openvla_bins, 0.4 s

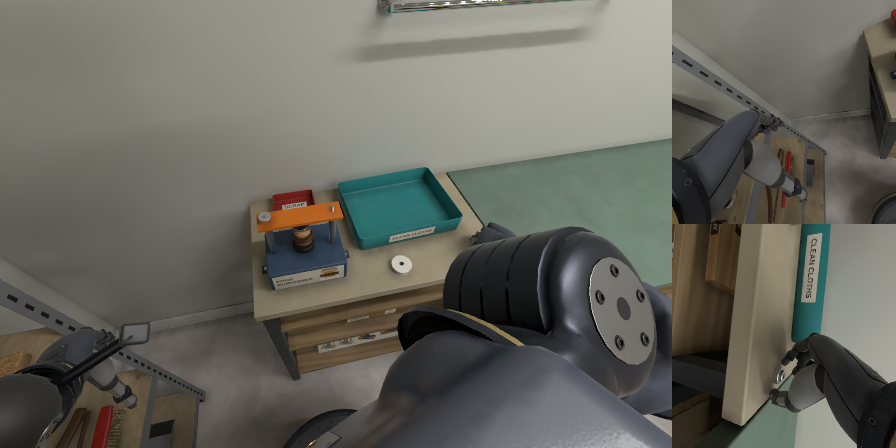R 438 54 831, 38 -1 92, -84 -41 35, 26, tips 14 18 124, 15 75 125, 6 43 74, -10 40 66, -22 39 60. L -340 224 444, 0 64 77, 68 56 -47, 96, tips 15 12 123, 21 -106 124, 4 -106 125, -13 -107 122, -28 -104 102. Base. Head -43 50. Camera 686, 0 -64 -77

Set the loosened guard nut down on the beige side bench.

128 128 128 128 128 128 45 129 133 128 128 122 128 128 128 128 128 128 128 128 128 128 128 128 128 128 128 128 255 128 128 128 128 128 128 128 128 128 128 128 128 128 128 128 128 128 128 128 128
